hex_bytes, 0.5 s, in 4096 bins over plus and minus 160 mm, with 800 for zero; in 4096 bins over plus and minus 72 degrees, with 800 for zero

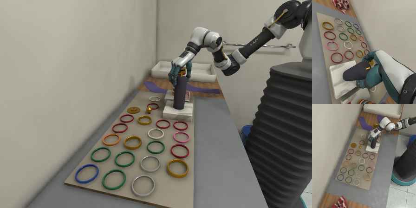R 124 245 734, -1 100 2, -86 0 -51, 65, tips 15 6 124, 24 86 125, 6 87 126, -10 40 62, -21 39 57. Base. Camera 438, 1 45 89, 100 -2 0

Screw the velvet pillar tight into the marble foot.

8157F17FD80580A1FF6E08008448008007C47F88007B98028017FF82D7F8802817800800800
